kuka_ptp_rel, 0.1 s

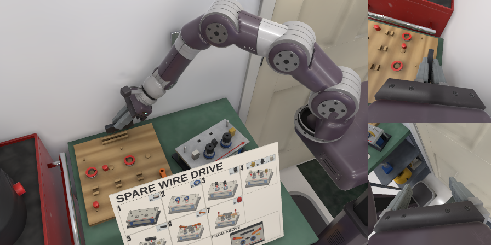R joints 52 -3 48 121 55 48 24, 271 -234 188, 32 59 -74, 82 -56 -9, 94. L joints 46 54 16 83 -109 32 -32, 375 678 109, 2 74 -67, 100 2 6, 13. Torso joints 822. Base. Camera -293 706 884, 59 -23 -77, -36 -93 0

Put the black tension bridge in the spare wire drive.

R: PTP_REL {A1 0.06, A2 0.03, A3 0.00, A4 -0.02, A5 -0.05, A6 0.02, A7 -0.01}
L: PTP_REL {A1 -1.75, A2 -3.55, A3 2.95, A4 4.03, A5 -1.07, A6 2.48, A7 4.69}
L: GRIP(0.0)
